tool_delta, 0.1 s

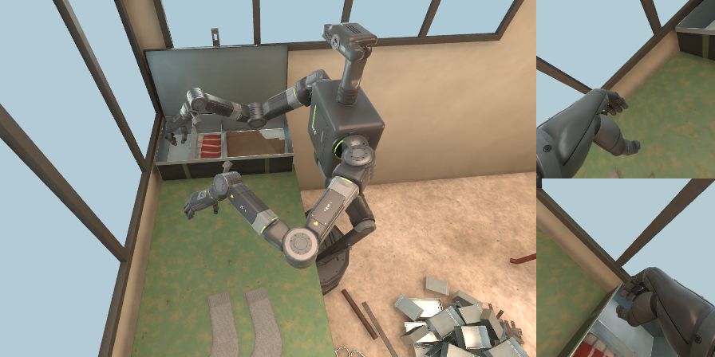R -396 869 935, -7 100 -2, -95 -7 -30, 17, tips 15 31 124, 21 63 125, 4 63 125, -13 63 122, -27 65 110. L -238 893 587, -4 100 0, 100 4 -6, 67, tips 15 -6 124, 21 -88 125, 4 -88 125, -12 -88 122, -28 -91 109. Base. Camera 1933, 0 77 64, 100 0 0

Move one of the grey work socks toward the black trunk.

R500500500500500500499t500500500i500500500m500501500r500500500l500500500 L457521505499500505501t500500500i500500500m500500500r500500500l500500501 B500500500
